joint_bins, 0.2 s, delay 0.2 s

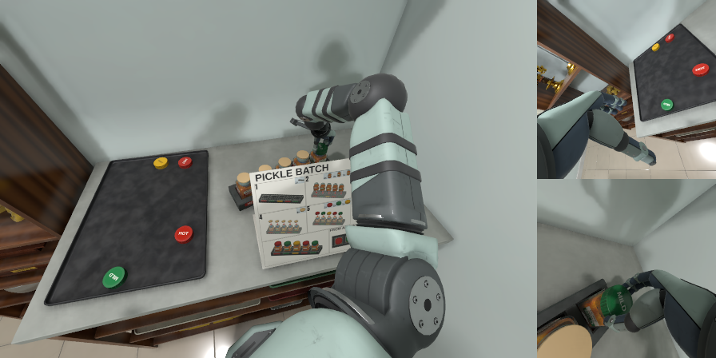R joints 129 42 5 74 55 -6 19, 474 -601 116, 0 0 -100, 7 -100 0, 51, tips 15 8 105, 20 72 105, 4 71 105, -9 37 47. L joints 170 54 55 138 73 -17 -11, 379 228 321, 0 0 -100, -100 0 0, 81, tips 13 10 103, 18 -89 104, 3 -89 105, -11 -90 102. Torso joints 710. Base. Head -39 49. Camera 115 -50 641, 51 -41 -75, -63 -78 0

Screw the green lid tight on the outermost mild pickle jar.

133 127 127 129 131 126 126 188 128 124 128 128 132 128 128 131 128 128 128 129 128 128 128 128 128 128 128 255 128 128 128 128 128 128 128 128 128 128 128 128 128 128 128 128 128 128
